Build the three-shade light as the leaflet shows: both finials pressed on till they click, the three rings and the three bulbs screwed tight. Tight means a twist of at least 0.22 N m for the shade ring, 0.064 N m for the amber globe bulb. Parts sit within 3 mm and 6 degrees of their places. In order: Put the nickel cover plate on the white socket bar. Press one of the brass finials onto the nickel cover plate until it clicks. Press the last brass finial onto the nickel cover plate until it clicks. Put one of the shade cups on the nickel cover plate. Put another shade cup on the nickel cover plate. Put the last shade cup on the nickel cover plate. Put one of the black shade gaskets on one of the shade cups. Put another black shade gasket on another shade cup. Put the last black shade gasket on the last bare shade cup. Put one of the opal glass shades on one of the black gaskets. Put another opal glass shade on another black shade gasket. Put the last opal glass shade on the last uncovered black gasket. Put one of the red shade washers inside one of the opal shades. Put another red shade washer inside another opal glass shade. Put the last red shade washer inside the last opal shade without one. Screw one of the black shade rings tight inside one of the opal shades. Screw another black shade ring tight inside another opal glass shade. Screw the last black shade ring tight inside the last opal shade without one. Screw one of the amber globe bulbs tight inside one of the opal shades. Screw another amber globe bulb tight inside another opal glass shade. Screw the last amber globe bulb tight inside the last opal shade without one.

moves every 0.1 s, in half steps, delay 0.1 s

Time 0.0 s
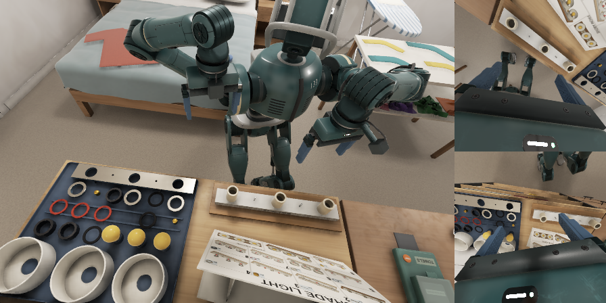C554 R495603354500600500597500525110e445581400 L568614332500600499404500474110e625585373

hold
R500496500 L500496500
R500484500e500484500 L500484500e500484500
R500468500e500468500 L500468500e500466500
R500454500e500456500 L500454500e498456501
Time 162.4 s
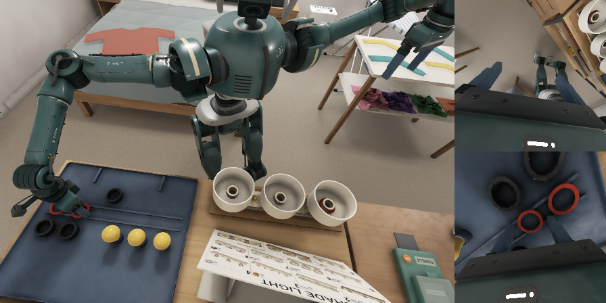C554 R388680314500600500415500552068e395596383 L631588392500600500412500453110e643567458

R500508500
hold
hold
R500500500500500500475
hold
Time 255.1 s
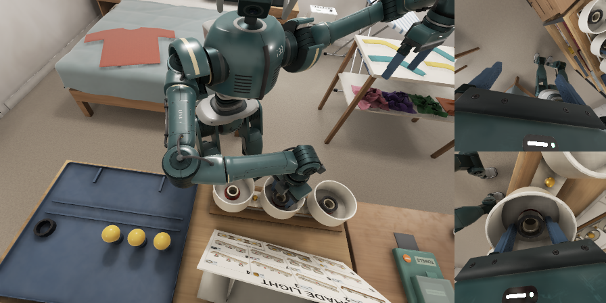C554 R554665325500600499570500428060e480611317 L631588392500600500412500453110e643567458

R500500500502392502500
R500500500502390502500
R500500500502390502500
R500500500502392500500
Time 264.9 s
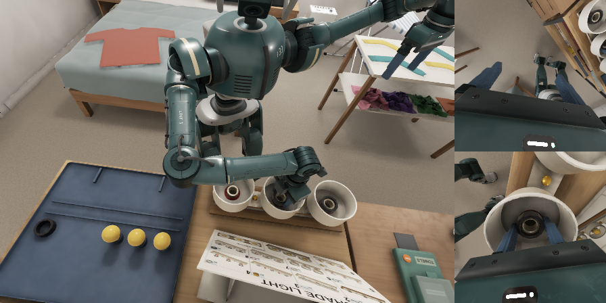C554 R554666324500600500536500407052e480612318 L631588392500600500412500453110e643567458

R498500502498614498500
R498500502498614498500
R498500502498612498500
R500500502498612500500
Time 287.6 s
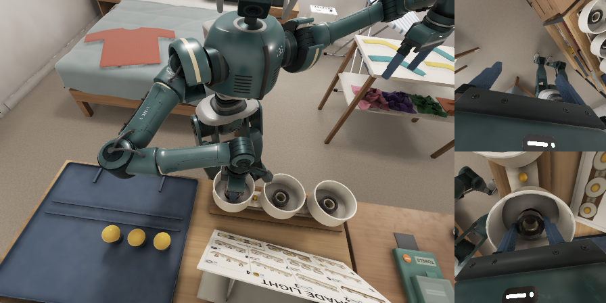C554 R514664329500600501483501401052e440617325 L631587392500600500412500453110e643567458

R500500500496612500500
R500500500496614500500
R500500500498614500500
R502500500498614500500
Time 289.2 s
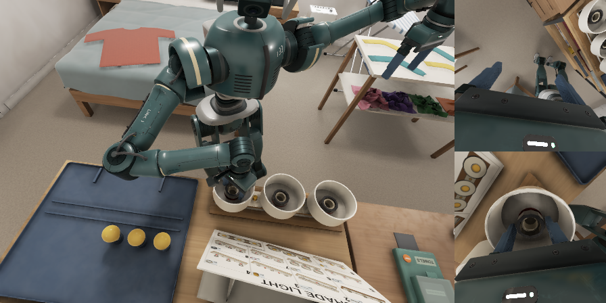C554 R514664329500600500429500570060e441622326 L631588392500600500412500453110e643566458

R498500500500476500500
R500500500500434500500
R500500500500402500500
R500500500500392500500
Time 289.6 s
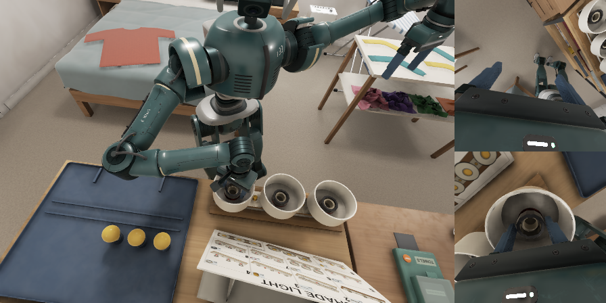C554 R514664328500600500410500544060e441621326 L631588392500600500412500453110e643566458

R498500500500392502500
R498500500502392502500
R500500500502392500500
R500500498502392500500
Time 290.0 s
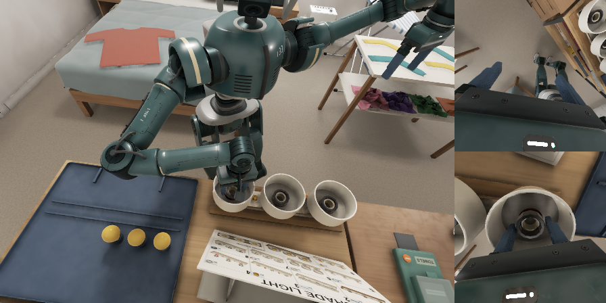C554 R514664329500600500410500457060e440619326 L631588392500600500412500453110e643566458

R500500500500390500500e498484496
R500500500500390500500
R500500500500392500500
R500500500502392502500
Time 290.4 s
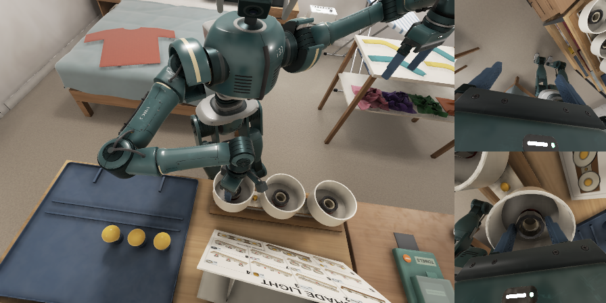C554 R514664328500600500459500409060e440617325 L631588392500600500412500453110e643567458

R500500500502390502500
R500500500502390500500
R500500500500392500500
R500500500500392500500
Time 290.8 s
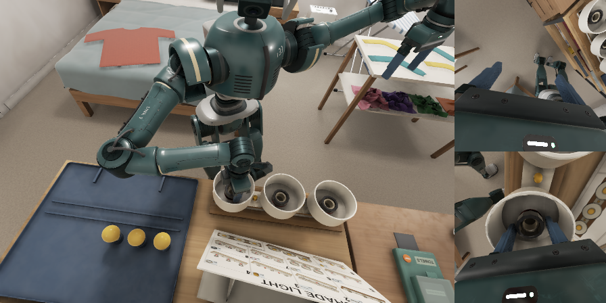C554 R514664328500600500538500407060e440616325 L631588392500600500412500453110e643567458

R500500500500392500500
R500500500502392502500
R500500500502390502500e500490498
R500500500502390500500
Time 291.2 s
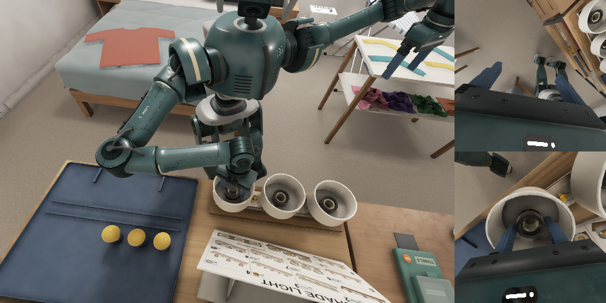C554 R514664329500600500596500472060e440615325 L631587392500600500412500453110e643567458

R500500500500392500500
R500500500500392500500
R500500498500390502500
R500500498500392502500
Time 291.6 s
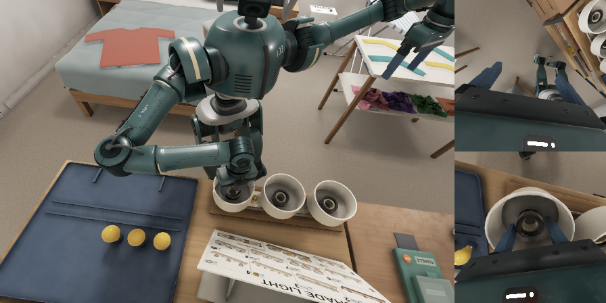C554 R514664328500600500591500541060e439614325 L631588392500600500412500453110e643566458

R500500500502392502500
R500500500502390500500
R500500500500414500500e498488498
R500500500500458500500
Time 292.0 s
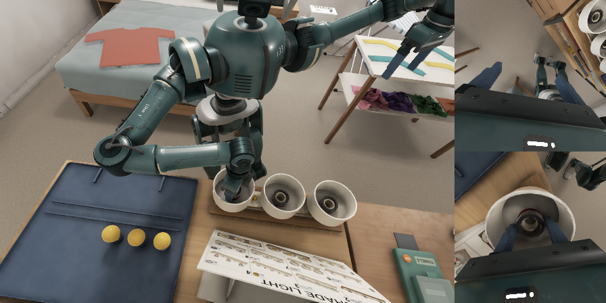C554 R514664328500600500535500594060e439613324 L631588392500600500412500453110e643566458

hold
hold
hold
R500500500500500500487
hold
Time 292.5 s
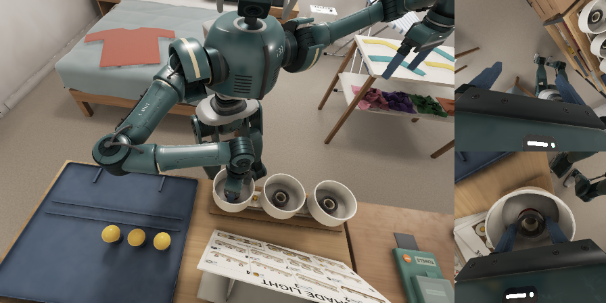C554 R514664328500600500525500597060e439611324 L631587392500600500412500453110e643567458

hold
hold
R500500500500526500500
R500500500498570500494
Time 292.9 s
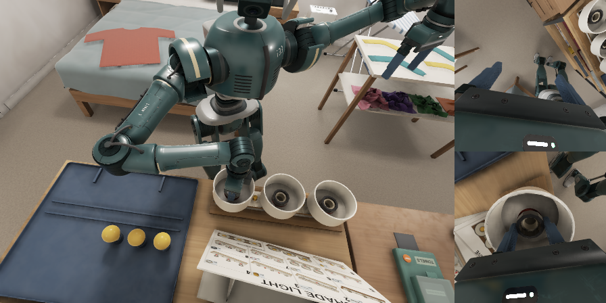C554 R514664329500600500527500596052e439611324 L631588392500600500412500453110e643567458

R500500500498602500500
R500500500498612500500
R500500500498612500500
R500500500498614500500
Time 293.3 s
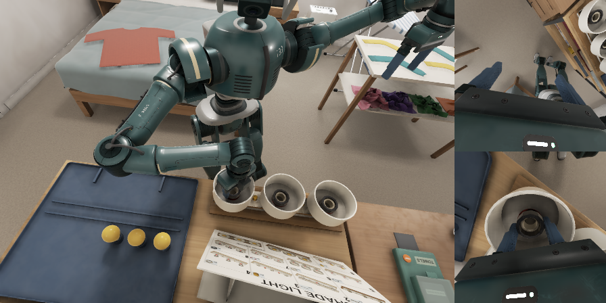C554 R514664328500600500584500554052e440613324 L631588392500600500412500453110e643567458

R500500500498614500500
R500500500498614500500
R500500500498612500500
R500500500498612500500e502500500
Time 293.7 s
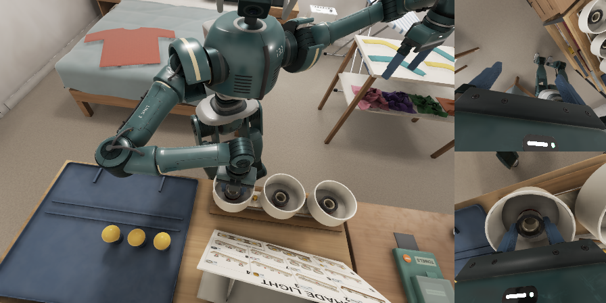C554 R514664328500600501596500473052e439615325 L631588392500600500412500453110e643567458

R500500500498614500500
R502500500498614500500
R502500500498614500500
R502500500498614500500
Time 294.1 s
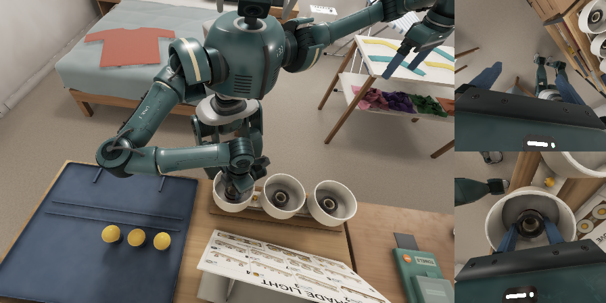C554 R514664328500600501545501410052e440616325 L631588392500600500412500453110e643567458

R502500500496612500500
R502500500496612500500
R502500500496614498500
R502500500496614498500e500504502
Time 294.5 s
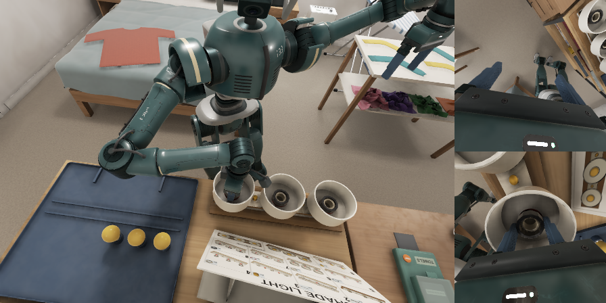C554 R514664329500600501464501407052e440618325 L631588392500600500412500453110e643567458

R502500498496614500500
R502500498498614500500
R502500498498614500500
R502500498496612500500
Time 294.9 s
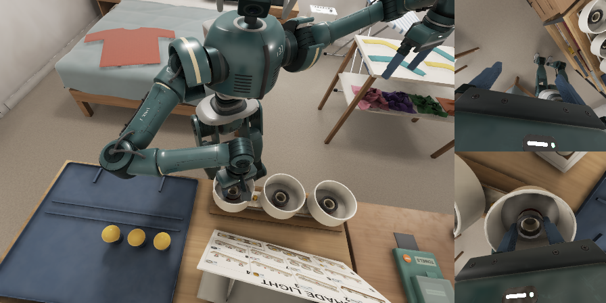C554 R514665329500600501406500465052e440619326 L631588392500600500412500453110e643566458

R502500498496612500500
R502500498498614500500e502504500
R502500498498614500500
R500500498498614500500
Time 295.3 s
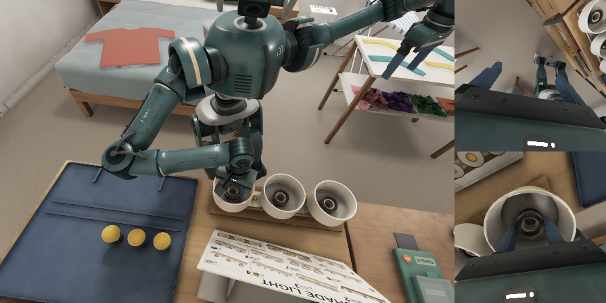C554 R514665329500600500411500546052e440621326 L631588392500600500412500453110e643566458

R500500498498588500500
R500500498498544500500
hold
hold
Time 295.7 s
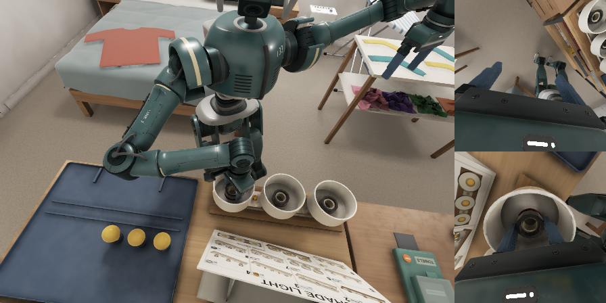C554 R514665329500600500445500583052e440623327 L631588392500600500412500453110e643566458

R500500500498500500515
R500500500498500500508
hold
R500500500
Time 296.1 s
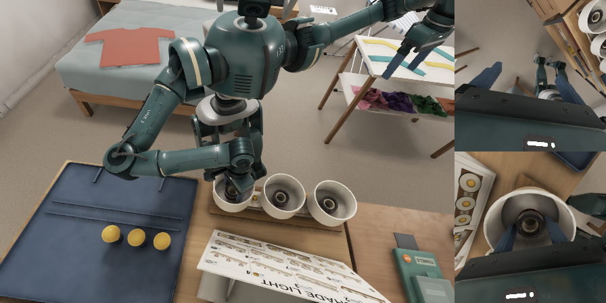C554 R514665328500600500445500584060e440623327 L631588392500600500412500453110e643566458

R500500500500492500500
R500500500502456500500
R500500500502416500500
R500500500500396500500
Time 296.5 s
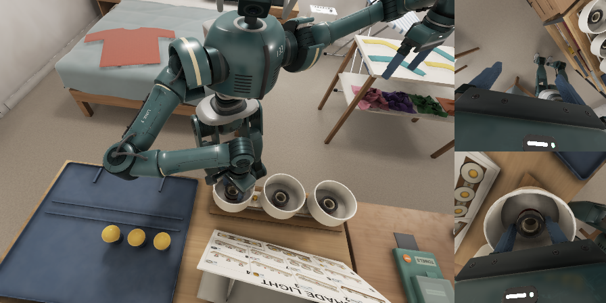C554 R514665328500600500428500570060e440622327 L631588392500600500412500453110e643566458

R500500500500392502500
R500500500500390502500
R500500500502390500500
R500500500502392500500
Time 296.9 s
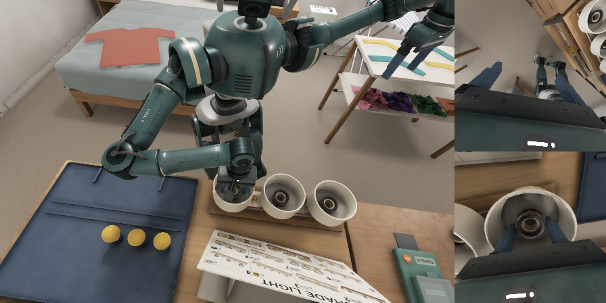C554 R514665328500600500400500496060e440621326 L631588392500600500412500453110e643566458

R500500500500392500500e498484496
R500500500500390500500
R498498500500390502500
R500500500502392502500
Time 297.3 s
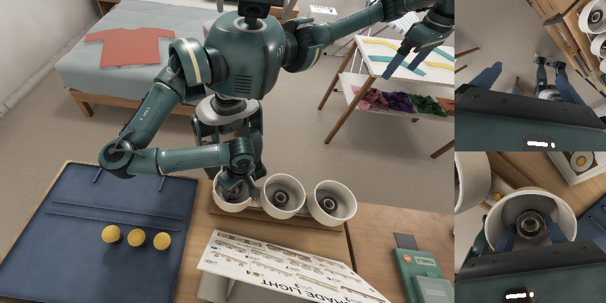C554 R514665328500600500433500425060e440618325 L631588392500600500412500453110e643567458

R500500500502392500500
R500500500502392500500
R500500500500390500500
R500500500500390500500
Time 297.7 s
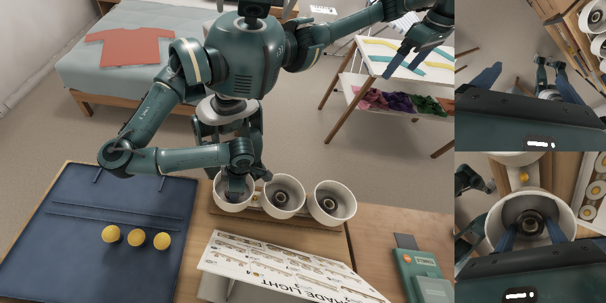C554 R514665329500600500507500400060e440617325 L631588392500600500412500453110e643567458

R500500500502392502500
R500500500502392502500
R500500500502392500500e500488498
R500500500500392500500
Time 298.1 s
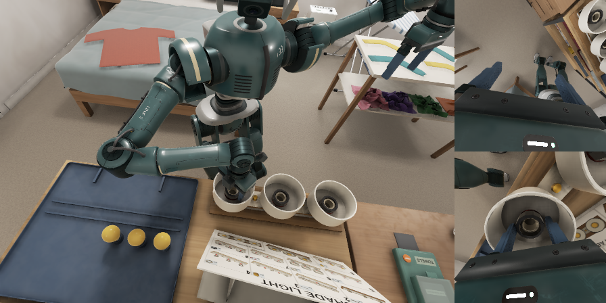C554 R514665328500600500577500436060e440616325 L631588392500600500412500453110e643567458

R500500500500390500500
R500500500500390502500
R500500498502392502500
R500500500502392502500
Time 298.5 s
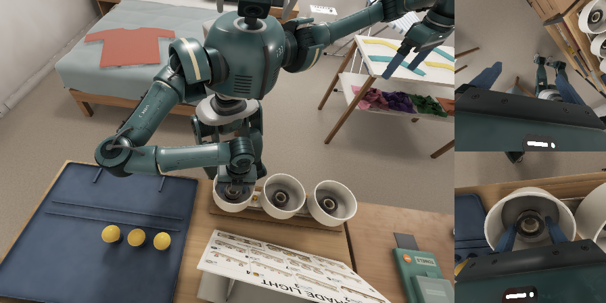C554 R514665329500600499599500512060e440614325 L631588392500600500412500453110e643567458

R500500500502392500500
R500500500500390500500
R500500500500398500500e498486498
R500500500500436500500
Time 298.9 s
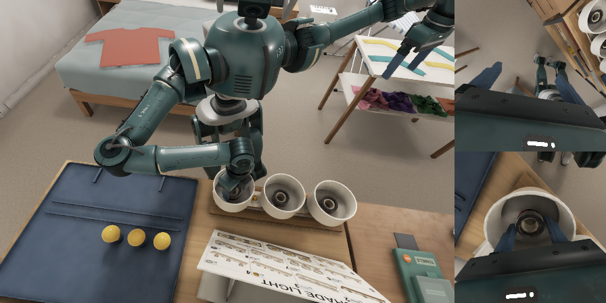C554 R514665329500600499561500579060e439613324 L631588392500600500412500453110e643567458

R500500500500476502500
R500500500
hold
R498500500500502500487
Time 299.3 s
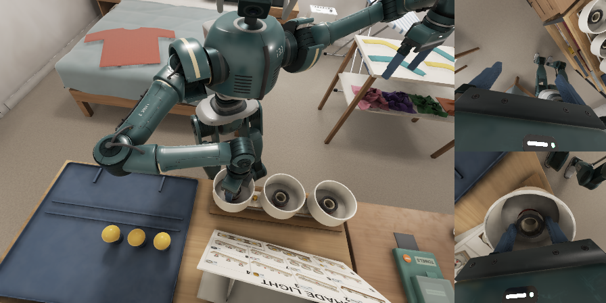C554 R514665328500600499544501590060e440612324 L631588392500600500412500453110e643567458

hold
R500500500
hold
R500500500500508500500
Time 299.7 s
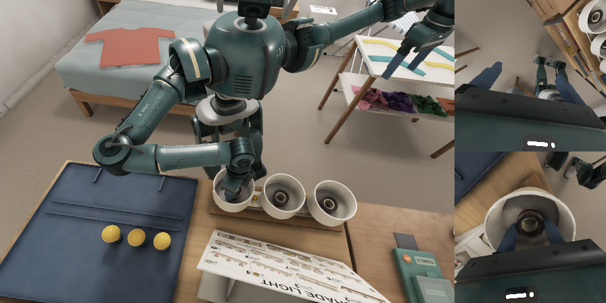C554 R514665329500600500545501589052e440612324 L631588392500600500412500453110e643567458

R500500500500546498494
R500500500500588498500
R500500500500608498500
R500500500498612498500
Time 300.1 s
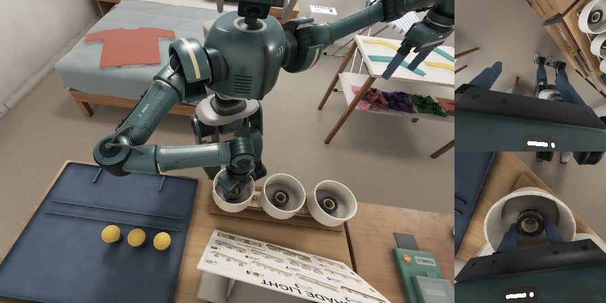C554 R514665329500600500578500562052e439612324 L631588392500600500412500453110e643567458

R500500500498614498500
R500500500498614498500
R500500500498614500500
R500500500498614498500
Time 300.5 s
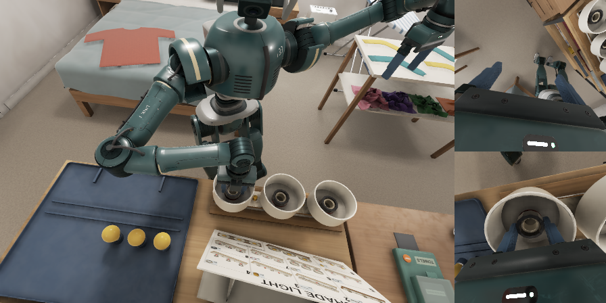C554 R514665329500600500599500483052e440614325 L631588392500600500412500453110e643567458

R500500500498612498500
R500500500498612498500e500504502
R500500500498614498500
R500500500498614498500
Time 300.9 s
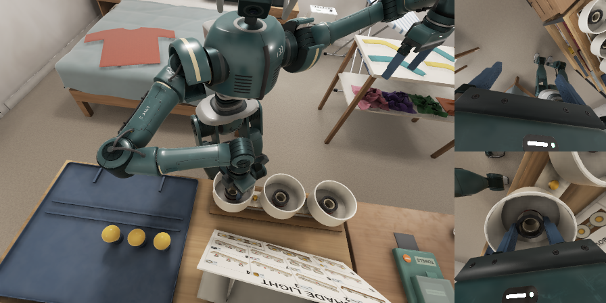C554 R514665329500600500554500416052e440616325 L631587392500600500412500453110e643567458

R500500500498614498500
R500500500496614498500
R500500500496612500500e500502500
R500500500498612500500
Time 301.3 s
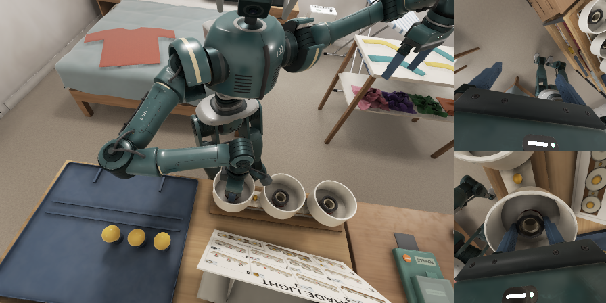C554 R514665329500600500473500404052e440618326 L631588392500600500412500453110e643567458

R500500500498614500500
R500500500496614500500
R502500500496614500500
R502500500498614500500
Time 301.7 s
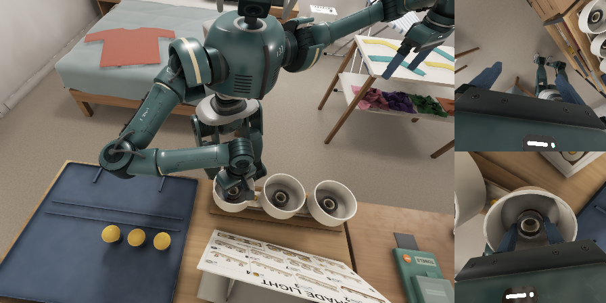C554 R514665329501600500410501455052e440619326 L631588392500600500412500453110e643567458

R500500500498612500500
R500500500498612500500
R500500500498614500500e504504500
R502500500500606500500
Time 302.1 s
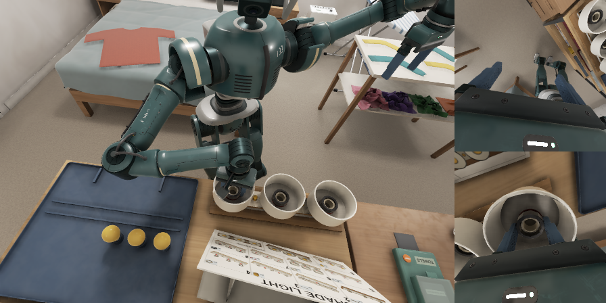C554 R514665329500600500407500536052e440622326 L631588392500600500412500453110e643567458

R502500500500566500500
R502500500500526500500
hold
hold
